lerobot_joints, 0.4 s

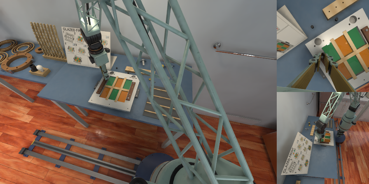R joints -49 48 95 0 37 89, 584 625 911, 1 0 -100, -65 -76 -1, 16. Torso joints 164. Base. Camera 49 227 1581, 55 13 -82, 24 -97 0
{"j1.pos": -48.6, "j2.pos": 47.8, "j3.pos": 94.7, "j4.pos": -0.5, "j5.pos": 37.2, "j6.pos": 89.2, "grip.pos": 9, "t1.pos": 163.5, "forward.pos": 0.0, "left.pos": 0.0, "turn_left.pos": 0.0}

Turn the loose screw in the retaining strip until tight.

{"j1.pos": -49.3, "j2.pos": 48.5, "j3.pos": 93.0, "j4.pos": -0.1, "j5.pos": 38.6, "j6.pos": 89.8, "grip.pos": 9, "t1.pos": 163.4, "forward.pos": -0.2, "left.pos": -0.3, "turn_left.pos": -0.1}
